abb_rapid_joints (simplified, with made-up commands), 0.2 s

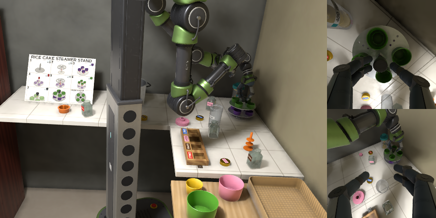R joints -6 -5 138 66 -108 69, 431 -20 1246, 53 55 -64, 72 -70 0, 54, tips 0 -36 145, 12 35 147, -12 35 146. L joints -4 39 51 38 -80 103, 702 111 1027, -1 1 -100, 21 -98 -1, 38, tips 0 27 145, 12 -28 147, -12 -28 146. Torso joints 817. Base. Camera -481 -1343 1708, 36 84 -41, 93 -36 8
T_ROB_R: MoveAbsJ [-5.9,-4.9,138.5,66.2,-108.1,68.6], v10, fine, tool0;
T_ROB_R: g_MoveTo 54.0;
T_ROB_R: Set_thumb [0.0,-36.0,145.0];
T_ROB_R: Set_index [11.5,35.1,146.6];
T_ROB_R: Set_middle [-11.5,35.0,146.3];
T_ROB_L: MoveAbsJ [-4.1,38.9,51.1,38.2,-79.9,102.7], v10, fine, tool0;
T_ROB_L: g_MoveTo 38.1;
T_ROB_L: Set_thumb [0.0,27.3,145.3];
T_ROB_L: Set_index [11.5,-28.1,146.6];
T_ROB_L: Set_middle [-11.5,-27.6,146.5];
Set_torso [816.6];
Set_base [0.0,0.0,0.0];

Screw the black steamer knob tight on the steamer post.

T_ROB_R: g_MoveTo 54.5;
T_ROB_R: Set_thumb [0.0,-36.3,145.1];
T_ROB_R: Set_index [11.5,34.8,146.6];
T_ROB_R: Set_middle [-11.5,34.7,146.3];
T_ROB_L: MoveAbsJ [-6.1,31.5,63.8,26.3,-64.6,136.4], v300, fine, tool0;
T_ROB_L: g_MoveTo 42.4;
T_ROB_L: Set_thumb [0.0,30.0,145.6];
T_ROB_L: Set_index [11.5,-29.9,146.5];
T_ROB_L: Set_middle [-11.5,-29.6,146.4];
